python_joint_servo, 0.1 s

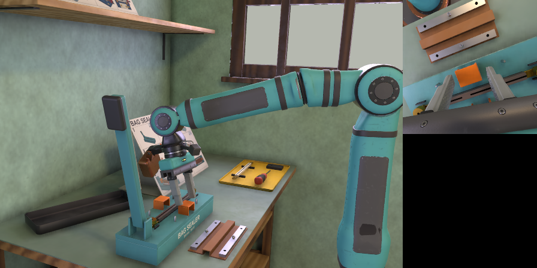R joints -28 -5 112 6 89 20, 471 240 906, -29 -3 -96, -12 99 0, 56. Camera -184 1004 1305, 61 -77 -21, -78 -63 3
arm.servo_j([-0.482, -0.086, 1.949, 0.103, 1.552, 0.347])
arm.gripper.move(0.056)

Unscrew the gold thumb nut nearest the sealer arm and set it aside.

arm.servo_j([-0.465, -0.105, 1.941, 0.220, 1.503, 0.816])
